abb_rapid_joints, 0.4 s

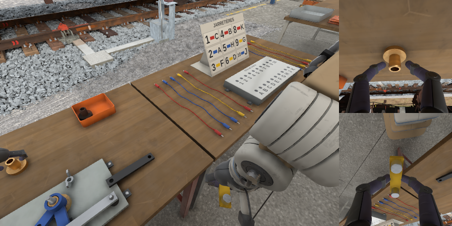R joints 120 5 -106 142 -70 1 144, 260 -138 121, 21 -4 -98, 17 99 0, 20, tips 0 -18 145, 0 18 146. L joints 85 82 -104 110 -59 -32 61, 368 549 26, 37 28 -89, -61 79 0, 44, tips 0 31 146, 0 -30 147. Torso joints 523. Base. Head 0 45. Camera 101 3 541, 71 0 -71, 0 -100 0
T_ROB_R: MoveAbsJ [119.8,5.4,-106.1,142.1,-69.5,0.8,143.6], vmax, fine, tool0;
T_ROB_R: g_MoveTo 19.5;
T_ROB_R: Set_thumb [0.0,-17.9,144.9];
T_ROB_R: Set_index [0.0,18.2,145.6];
T_ROB_L: MoveAbsJ [85.3,81.7,-103.7,110.3,-58.8,-32.2,60.8], vmax, fine, tool0;
T_ROB_L: g_MoveTo 44.4;
T_ROB_L: Set_thumb [0.0,31.0,146.2];
T_ROB_L: Set_index [0.0,-30.0,146.8];
Set_torso [522.7];
Set_base [0.0,0.0,0.0];
Set_head [0.1,44.9];

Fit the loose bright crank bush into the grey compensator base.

T_ROB_R: MoveAbsJ [119.9,5.4,-106.0,142.1,-69.5,1.0,143.6], vmax, fine, tool0;
T_ROB_R: g_MoveTo 5.0;
T_ROB_R: Set_thumb [0.0,3.1,134.8];
T_ROB_R: Set_index [0.0,-13.8,129.6];
T_ROB_L: MoveAbsJ [85.3,81.8,-103.7,110.4,-58.7,-32.2,60.8], vmax, fine, tool0;
T_ROB_L: g_MoveTo 10.6;
T_ROB_L: Set_thumb [0.0,11.7,142.4];
T_ROB_L: Set_index [0.0,-7.0,141.3];
Set_base [0.0,-0.1,0.0];
